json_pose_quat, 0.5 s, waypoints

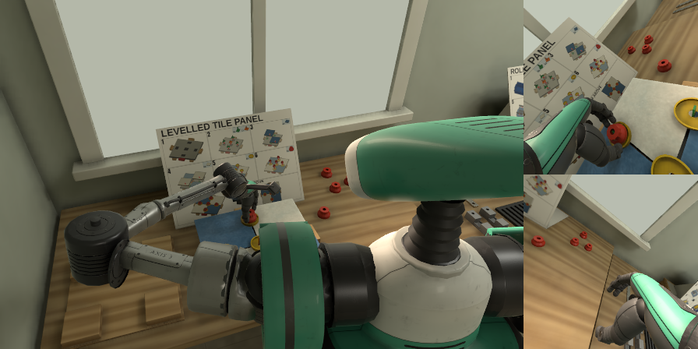R 440 -275 156, 0 1 -100, 99 10 0, 64, tips 15 7 124, 24 86 126, 7 87 125, -10 41 66, -22 39 59. L 475 251 85, 0 0 -100, -97 26 0, 37, tips 15 -21 124, 24 -73 125, 6 -72 125, -10 -40 66, -22 -39 59. Base. Camera -300 258 798, 80 -5 -60, -6 -100 0
{"right": {"position": [0.440, -0.275, 0.156], "rotation": [0.002, -0.670, -0.742, -0.003], "gripper": 0.064, "thumb": [0.015, 0.007, 0.124], "index": [0.024, 0.086, 0.126], "middle": [0.007, 0.087, 0.125], "ring": [-0.010, 0.041, 0.066], "little": [-0.022, 0.039, 0.059]}, "left": {"position": [0.475, 0.251, 0.085], "rotation": [0.000, 0.608, -0.794, 0.002], "gripper": 0.037, "thumb": [0.015, -0.021, 0.124], "index": [0.024, -0.073, 0.125], "middle": [0.006, -0.072, 0.125], "ring": [-0.010, -0.040, 0.066], "little": [-0.022, -0.039, 0.059]}, "base": [0.000, 0.000, 0.000]}

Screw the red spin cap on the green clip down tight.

{"right": {"position": [0.441, -0.275, 0.156], "thumb": [0.015, 0.008, 0.124], "ring": [-0.010, 0.041, 0.065]}, "left": {"position": [0.476, 0.252, 0.087], "rotation": [-0.001, 0.920, -0.392, 0.008], "middle": [0.006, -0.073, 0.125], "little": [-0.021, -0.039, 0.060]}}
